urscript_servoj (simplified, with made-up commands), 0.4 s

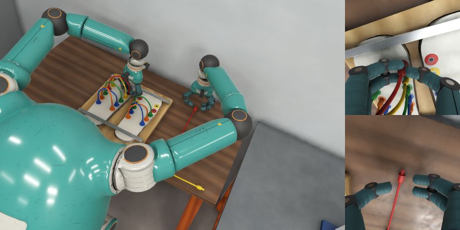R joints 115 68 -81 85 -83 86 -65, 593 -251 806, -1 -2 -100, 30 -95 1, 32, tips 0 -26 129, 12 24 130, -12 24 131. L joints 127 42 -87 93 -79 87 -31, 498 23 817, -2 10 -99, -32 -94 -9, 0, tips 0 11 130, 12 -6 131, -12 -5 130. Torso joints 331. Base. Camera -280 -398 1752, 62 17 -76, 43 -89 15
right: servoj([1.9990, 1.1815, -1.4145, 1.4771, -1.4493, 1.4964, -1.1332])
right: rq_move(190)
right: set_thumb([0.000, -0.026, 0.129])
right: set_index([0.012, 0.024, 0.130])
right: set_middle([-0.012, 0.024, 0.131])
left: servoj([2.2227, 0.7313, -1.5204, 1.6300, -1.3864, 1.5199, -0.5404])
left: rq_move(255)
left: set_thumb([0.000, 0.011, 0.130])
left: set_index([0.012, -0.006, 0.131])
left: set_middle([-0.012, -0.005, 0.130])
set_torso([0.331])
set_base([0.000, 0.000, 0.0000])

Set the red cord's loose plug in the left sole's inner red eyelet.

right: set_index([0.012, 0.023, 0.130])
left: servoj([2.2131, 0.7244, -1.5268, 1.6294, -1.3964, 1.5097, -0.5364])
left: set_thumb([0.000, 0.007, 0.126])
left: set_index([0.012, -0.003, 0.128])
left: set_middle([-0.012, -0.003, 0.128])
set_base([0.000, 0.000, -0.0001])
